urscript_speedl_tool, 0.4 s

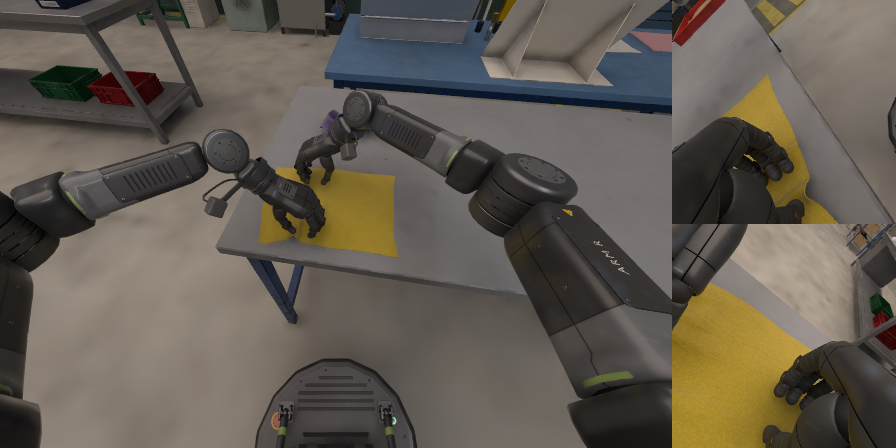R -53 449 463, -4 100 1, -99 -4 17, 29, tips 15 26 124, 21 69 125, 4 70 125, -12 70 122, -28 72 109. L -79 449 301, 3 100 -1, -99 3 16, 27, tips 15 -28 123, 21 -70 125, 4 -70 125, -13 -70 122, -27 -72 109. Base. Head 0 46. Camera 464, 0 81 58, 100 0 0

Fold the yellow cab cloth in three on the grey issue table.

speedl(in_tool([0.000, 0.000, 0.000, 0.00, 0.00, 0.00]), a=5) # right
rq_move(192) # right
set_thumb([0.000, 0.019, -0.002]) # right
set_index([0.000, -0.010, -0.002]) # right
set_middle([0.000, -0.004, 0.000]) # right
set_ring([0.000, -0.016, 0.000]) # right
set_little([0.000, -0.015, 0.000]) # right
speedl(in_tool([0.000, 0.000, 0.000, 0.00, 0.00, 0.00]), a=5) # left
rq_move(231) # left
set_thumb([0.004, -0.053, -0.011]) # left
set_index([0.001, 0.026, -0.007]) # left
set_middle([0.000, 0.009, -0.002]) # left
set_ring([0.000, 0.015, 0.000]) # left
set_little([0.000, 0.017, 0.000]) # left
set_base([0.000, 0.000, 0.000])
set_head([0.00, 0.00])
